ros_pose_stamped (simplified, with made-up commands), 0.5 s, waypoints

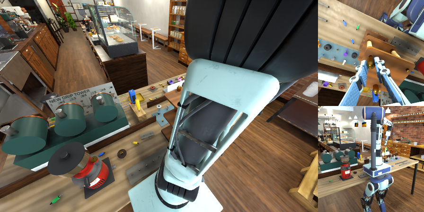R 221 -318 419, 16 13 -98, -62 79 0, 21. Base. Head -32 45. Camera -11 92 723, 60 -37 -71, -52 -85 0
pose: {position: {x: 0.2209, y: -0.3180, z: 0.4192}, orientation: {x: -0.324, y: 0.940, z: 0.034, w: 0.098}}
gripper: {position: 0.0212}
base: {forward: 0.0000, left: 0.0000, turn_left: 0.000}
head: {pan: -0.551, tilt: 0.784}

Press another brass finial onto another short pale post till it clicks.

pose: {position: {x: 0.2203, y: -0.3173, z: 0.4086}, orientation: {x: -0.324, y: 0.940, z: 0.034, w: 0.098}}
gripper: {position: 0.0119}
base: {forward: -0.0002, left: -0.0001, turn_left: 0.000}
